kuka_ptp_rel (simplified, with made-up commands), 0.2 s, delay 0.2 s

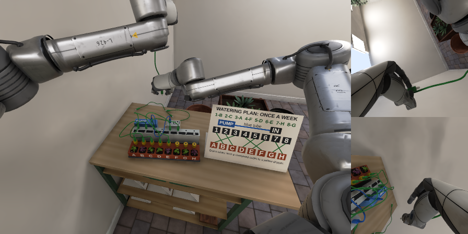R joints 83 67 -91 116 36 -31 19, 714 -157 335, 60 -13 -79, 31 95 8, 16, tips 15 28 134, 16 74 136, 7 47 80, -11 44 71. L joints 99 22 -67 88 30 -64 0, 756 -165 607, 91 22 -36, -24 97 -3, 0, tips 18 -39 121, 20 -61 124, 7 -49 67, -11 -47 60. Torso joints 809. Base. Head -19 42. Camera 136 -29 714, 70 -24 -67, -32 -95 0

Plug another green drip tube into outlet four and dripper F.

R: PTP_REL {A1 -0.29, A2 -0.32, A3 0.22, A4 -0.52, A5 -1.85, A6 -0.34, A7 -0.78}
R: GRIP(16.1)
L: PTP_REL {A1 0.01, A2 0.02, A3 0.01, A4 0.06, A5 -0.01, A6 -0.04, A7 0.02}
